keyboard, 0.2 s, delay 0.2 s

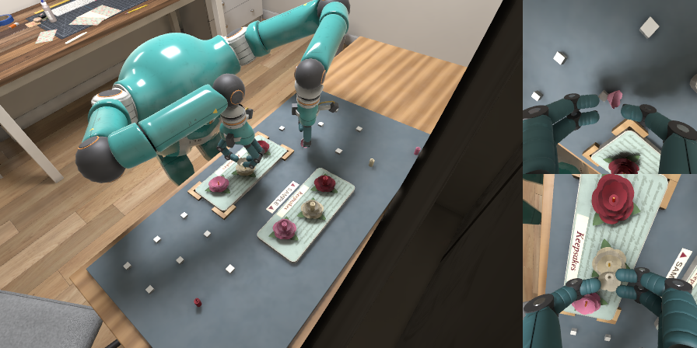R -99 646 584, 1 100 -1, 93 -1 -36, 18, tips 0 -20 130, 12 15 131, -12 15 131. L 84 671 702, 0 99 13, -3 13 -99, 26, tips 0 22 129, 12 -21 131, -12 -20 130. Base. Camera 715, -6 77 64, 100 7 0

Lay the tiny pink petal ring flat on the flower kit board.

R> x15 L> f9 w2
